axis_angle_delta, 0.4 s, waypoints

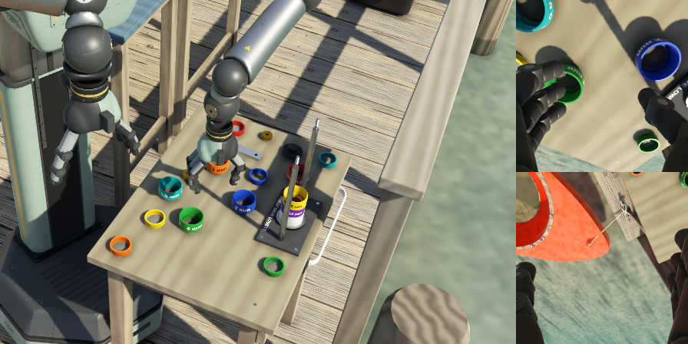R 497 -245 432, 0 0 -100, 0 100 0, 126, tips 0 -75 145, 23 74 147, 0 74 147, -23 74 147. L 440 117 109, 1 1 -100, 56 83 1, 70, tips 0 45 145, 23 -43 146, 0 -43 147, -23 -43 146. Base. Camera 1297 -751 1334, -46 55 -70, 69 72 11

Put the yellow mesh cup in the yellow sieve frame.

right position: 0.0 -0.1 0.0; rotation: 0.29 -0.96 0.05 0.1
left position: -6.0 -13.1 -4.8; rotation: 0.00 0.01 1.00 3.5; gripper: 7.1; thumb: 0.0 0.1 0.0; index: 0.0 0.0 0.0; middle: 0.0 -0.1 0.0; ring: 0.0 0.0 0.0
base: 0.0 0.0 0.0
